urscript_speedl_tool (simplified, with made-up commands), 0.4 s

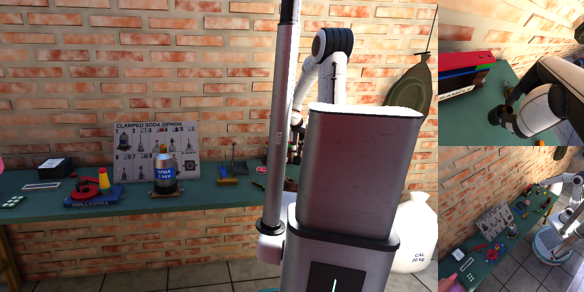R 425 475 1249, 4 100 4, 74 -5 67, 7, tips 22 45 176, 23 84 178, 9 62 92, -14 58 82, -31 58 74. Base. Camera 586, 0 33 94, 100 -1 0

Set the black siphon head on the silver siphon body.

speedl(in_tool([0.150, -0.155, -0.079, -0.03, 0.01, -0.49]), a=5)
rq_move(255)
set_thumb([0.002, 0.008, -0.002])
set_index([0.000, -0.005, -0.003])
set_middle([0.000, 0.006, -0.006])
set_ring([0.000, 0.005, -0.005])
set_little([-0.001, 0.001, -0.002])
set_base([0.000, 0.000, 0.000])
